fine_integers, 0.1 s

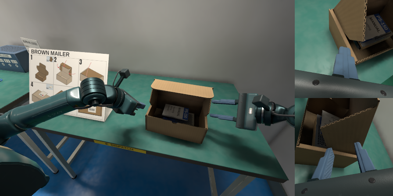R 534 -82 130, 32 86 -40, 72 5 69, 41. L 471 185 118, 66 -38 -65, -51 -86 -1, 0. Base. Head 20 37. Camera 111 30 451, 75 27 -60, 34 -94 0
53390,-8155,12997,-12587,-21280,-16007,4058,47131,18521,11809,25781,-7060,11906,0,0,0,0,3488,6461

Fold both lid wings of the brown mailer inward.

55050,-8893,15960,-13687,-20777,-14928,292,45803,18873,15371,25638,-7471,11661,20,2,0,0,3481,6461
